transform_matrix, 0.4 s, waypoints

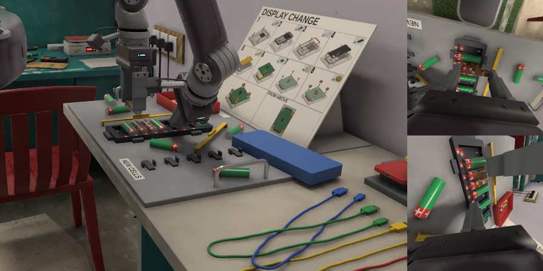R 444 -20 49, -5 72 -69, -4 69 72, 0. L 366 47 80, -1 -1 -100, -8 100 0, 64. Base. Camera 114 -940 363, 37 87 -33, 92 -38 4
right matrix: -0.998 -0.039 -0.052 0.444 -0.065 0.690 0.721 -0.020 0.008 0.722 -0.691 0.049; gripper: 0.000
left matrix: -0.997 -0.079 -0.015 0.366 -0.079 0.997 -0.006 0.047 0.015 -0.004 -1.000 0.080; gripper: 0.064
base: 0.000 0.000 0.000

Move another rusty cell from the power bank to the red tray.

right matrix: -0.998 -0.039 -0.052 0.468 -0.065 0.692 0.719 -0.021 0.008 0.721 -0.693 0.051
left matrix: -0.993 -0.119 -0.009 0.502 -0.119 0.993 0.002 0.137 0.009 0.003 -1.000 0.079; gripper: 0.052
base: 0.000 0.000 -0.001
